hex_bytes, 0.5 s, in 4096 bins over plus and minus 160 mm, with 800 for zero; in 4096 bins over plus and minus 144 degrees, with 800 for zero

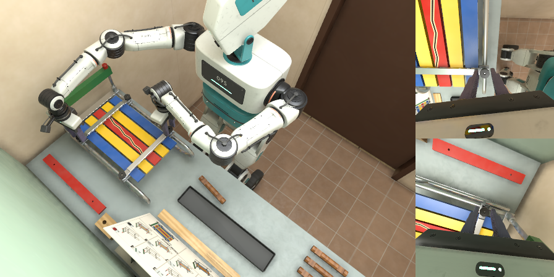R -519 1107 601, 0 100 0, -88 0 48, 36. L -146 1107 642, 0 100 0, 50 -1 87, 36. Base. Camera 1255, 1 88 47, 100 -2 0

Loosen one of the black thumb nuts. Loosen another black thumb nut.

8037FE7FF802800B54B838018077FE803800B54B81800800800
